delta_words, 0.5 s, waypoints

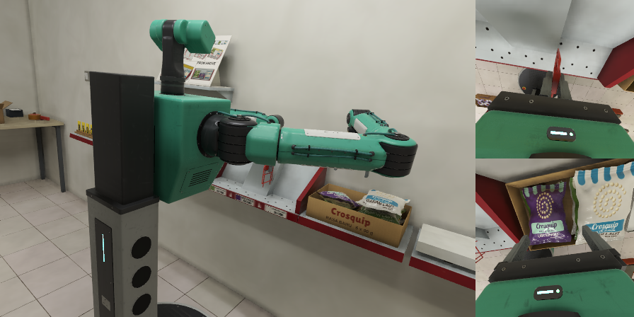R 478 315 1100, 6 100 8, 80 0 -60, 110. L 169 379 1254, -2 100 -1, 80 1 -60, 11. Base. Camera 496, 2 26 96, 100 -8 0

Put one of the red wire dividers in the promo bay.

R up 1 tipaway 0 L right 13 down 35 away 2 tipright 1 close 11 B500500500
